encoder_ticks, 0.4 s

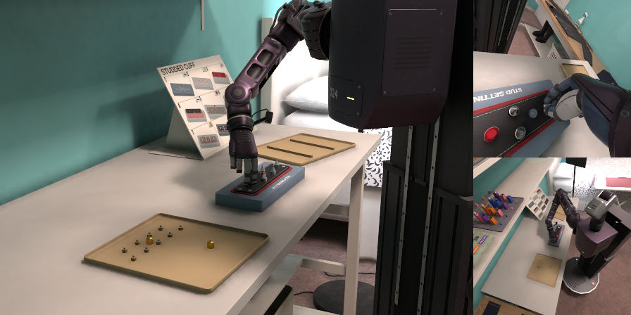R joints 70 109 -119 124 118 -38 -96, 183 -316 54, 1 0 -100, 18 98 0, 2, tips 13 32 103, 20 45 104, 4 47 105, -8 35 47, -18 34 43. Torso joints 693. Base. Camera 625 892 475, -31 -91 -27, -95 32 0
2848,3283,698,3460,3388,1617,953,2,13,32,103,20,45,104,4,47,105,-8,35,47,-18,34,43,693,0,0,2048

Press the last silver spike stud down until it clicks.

2847,3283,700,3461,3387,1616,954,8,13,28,104,20,48,105,4,50,105,-8,35,47,-18,34,43,693,0,0,2048
